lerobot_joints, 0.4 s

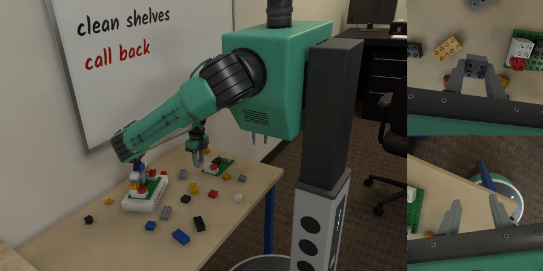R joints 61 73 -114 129 -134 58 -56, 296 -339 108, -1 1 -100, -80 -60 0, 44. L joints 55 16 -93 101 54 -84 88, 425 -23 111, 1 0 -100, 1 -100 0, 31. Torso joints 773. Base. Camera -375 888 817, 58 -69 -43, -79 -62 -6
{"right_j1.pos": 61.0, "right_j2.pos": 73.4, "right_j3.pos": -114.4, "right_j4.pos": 129.4, "right_j5.pos": -134.4, "right_j6.pos": 58.3, "right_j7.pos": -56.0, "right_grip.pos": 40, "left_j1.pos": 55.2, "left_j2.pos": 16.5, "left_j3.pos": -93.4, "left_j4.pos": 101.2, "left_j5.pos": 53.9, "left_j6.pos": -84.2, "left_j7.pos": 88.3, "left_grip.pos": 28, "t1.pos": 772.5, "forward.pos": 0.0, "left.pos": 0.0, "turn_left.pos": 0.0}

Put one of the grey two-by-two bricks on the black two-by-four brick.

{"right_j1.pos": 61.0, "right_j2.pos": 73.4, "right_j3.pos": -114.4, "right_j4.pos": 129.4, "right_j5.pos": -134.4, "right_j6.pos": 58.3, "right_j7.pos": -55.9, "right_grip.pos": 40, "left_j1.pos": 54.7, "left_j2.pos": 2.0, "left_j3.pos": -92.5, "left_j4.pos": 85.5, "left_j5.pos": 54.4, "left_j6.pos": -84.1, "left_j7.pos": 88.5, "left_grip.pos": 0, "t1.pos": 773.0, "forward.pos": -0.1, "left.pos": 0.0, "turn_left.pos": 0.0}
